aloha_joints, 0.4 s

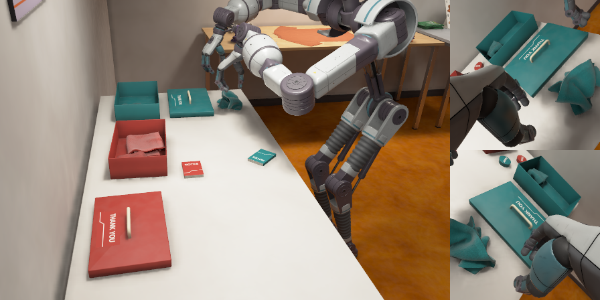R joints 77 89 -61 122 75 -67 30, 536 -451 156, -30 -4 -95, 95 10 -30, 44, tips 21 26 153, 30 90 155, 6 90 154. L joints 90 17 -74 115 50 -95 60, 556 -160 157, -20 10 -97, -86 46 23, 42, tips 21 -27 153, 30 -89 155, 6 -90 154. Torso joints 464. Base. Camera 1205 1530 789, -30 -83 -47, -94 33 2
[1.574, 0.293, -1.293, 2.010, 0.877, -1.662, 1.047, 0.35, 0.021, -0.027, 0.153, 0.030, -0.089, 0.155, 0.006, -0.090, 0.154, 1.348, 1.546, -1.057, 2.135, 1.309, -1.165, 0.526, 0.37, 0.021, 0.026, 0.153, 0.030, 0.090, 0.155, 0.006, 0.090, 0.154, 0.464, 0.000, 0.000, 0.000]

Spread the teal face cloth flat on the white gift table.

[1.531, 0.328, -1.326, 2.075, 0.785, -1.511, 0.943, 0.33, 0.021, -0.028, 0.153, 0.030, -0.086, 0.155, 0.006, -0.088, 0.154, 1.310, 1.573, -1.084, 2.196, 1.187, -1.076, 0.678, 0.37, 0.021, 0.026, 0.153, 0.030, 0.090, 0.155, 0.006, 0.090, 0.154, 0.464, 0.000, 0.000, 0.000]
